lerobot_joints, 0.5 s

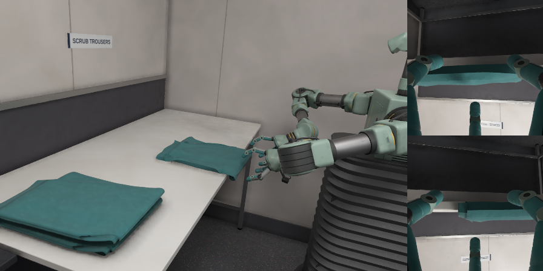R joints 87 31 -120 132 41 -101 82, 515 -98 812, 82 14 -56, 13 90 41, 99, tips 0 -58 147, 50 29 146, -50 28 147. L joints 76 33 -106 131 42 -105 71, 517 84 812, 81 -14 -56, -12 90 -41, 98, tips 0 58 147, 49 -28 147, -49 -29 147. Torso joints 265. Base. Camera 370 1222 1299, 29 -91 -31, -94 -33 8
{"right_j1.pos": 86.8, "right_j2.pos": 31.1, "right_j3.pos": -119.7, "right_j4.pos": 132.4, "right_j5.pos": 41.2, "right_j6.pos": -101.3, "right_j7.pos": 82.1, "right_grip.pos": 70, "right_thumb_x.pos": 0.0, "right_thumb_y.pos": -57.5, "right_thumb_z.pos": 146.8, "right_index_x.pos": 49.7, "right_index_y.pos": 29.1, "right_index_z.pos": 146.5, "right_middle_x.pos": -49.6, "right_middle_y.pos": 28.5, "right_middle_z.pos": 146.8, "left_j1.pos": 76.0, "left_j2.pos": 32.7, "left_j3.pos": -105.8, "left_j4.pos": 131.1, "left_j5.pos": 42.4, "left_j6.pos": -104.8, "left_j7.pos": 71.5, "left_grip.pos": 69, "left_thumb_x.pos": 0.0, "left_thumb_y.pos": 57.5, "left_thumb_z.pos": 146.7, "left_index_x.pos": 49.1, "left_index_y.pos": -28.4, "left_index_z.pos": 146.6, "left_middle_x.pos": -49.3, "left_middle_y.pos": -28.5, "left_middle_z.pos": 146.8, "t1.pos": 264.6, "forward.pos": 0.0, "left.pos": 0.0, "turn_left.pos": 0.0}

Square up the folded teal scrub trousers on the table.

{"right_j1.pos": 86.0, "right_j2.pos": 29.5, "right_j3.pos": -120.5, "right_j4.pos": 124.4, "right_j5.pos": 36.9, "right_j6.pos": -92.9, "right_j7.pos": 78.6, "right_grip.pos": 70, "right_thumb_x.pos": 0.0, "right_thumb_y.pos": -57.7, "right_thumb_z.pos": 146.8, "right_index_x.pos": 49.2, "right_index_y.pos": 28.6, "right_index_z.pos": 146.5, "right_middle_x.pos": -49.2, "right_middle_y.pos": 28.9, "right_middle_z.pos": 146.8, "left_j1.pos": 75.7, "left_j2.pos": 31.2, "left_j3.pos": -106.6, "left_j4.pos": 123.3, "left_j5.pos": 38.0, "left_j6.pos": -96.2, "left_j7.pos": 67.5, "left_grip.pos": 70, "left_thumb_x.pos": 0.0, "left_thumb_y.pos": 57.3, "left_thumb_z.pos": 146.7, "left_index_x.pos": 49.5, "left_index_y.pos": -29.1, "left_index_z.pos": 146.5, "left_middle_x.pos": -49.7, "left_middle_y.pos": -29.1, "left_middle_z.pos": 146.8, "t1.pos": 264.5, "forward.pos": 0.1, "left.pos": 0.0, "turn_left.pos": 0.0}
